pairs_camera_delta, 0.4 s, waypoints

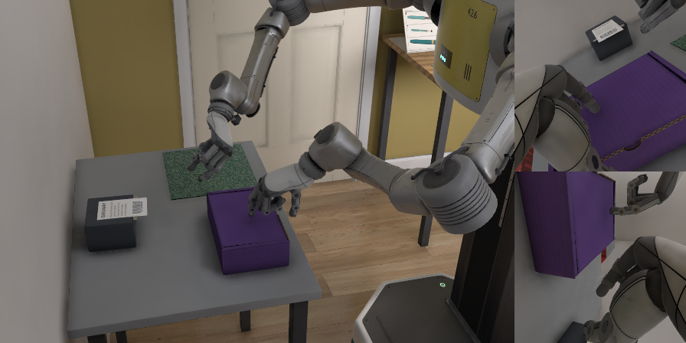R -146 0 1520, -65 76 1, 51 46 -72, 20, tips 14 25 134, 16 76 135, 7 47 80, -11 44 71. L 35 90 1415, -12 76 64, 98 -2 21, 53, tips 11 -4 134, 16 -98 135, 7 -47 80, -11 -43 71. Base. Camera 898, 0 -86 -52

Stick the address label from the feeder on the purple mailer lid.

R: position x=-12 y=+1 z=+1 rotation rx=+5.3 ry=-10.3 rz=+5.5 thumb thumb_x=+0 thumb_y=+0 thumb_z=+0 index index_x=+0 index_y=+0 index_z=+0 middle middle_x=+0 middle_y=+0 middle_z=+0 ring ring_x=+0 ring_y=+0 ring_z=+0 | L: position x=-13 y=-15 z=-26 rotation rx=-0.7 ry=+7.1 rz=+8.1 grip=-19 thumb thumb_x=+3 thumb_y=-14 thumb_z=+0 index index_x=+0 index_y=+13 index_z=+0 middle middle_x=+0 middle_y=+0 middle_z=+0 ring ring_x=+0 ring_y=+0 ring_z=+0 | base forward=+0 left=+0 turn_left=+0.0
